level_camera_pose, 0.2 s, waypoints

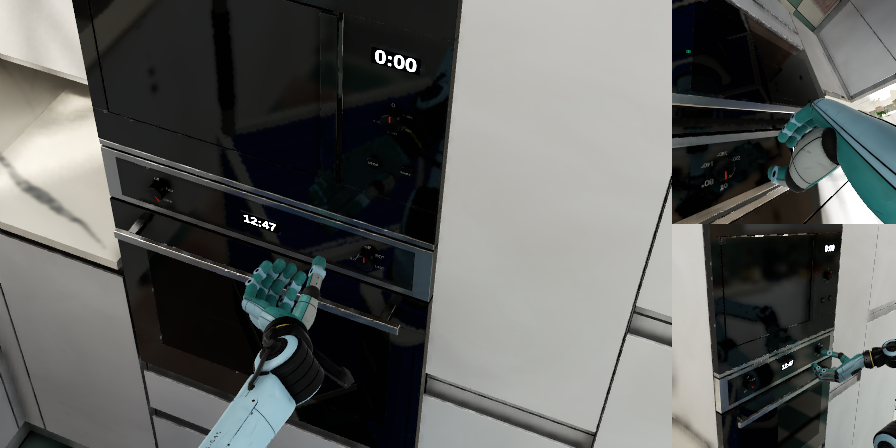R -41 1296 1176, 33 -13 94, -58 76 30, 42, tips 18 26 148, 25 85 149, 5 86 149, -15 87 145, -33 89 130. Camera 2391, 0 71 70, 100 0 0
R490824544533487594442576530042t500500500i500500500m500500500r500500500l500500500

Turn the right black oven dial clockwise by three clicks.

R505823541541490591461588528042i500501500r500499500
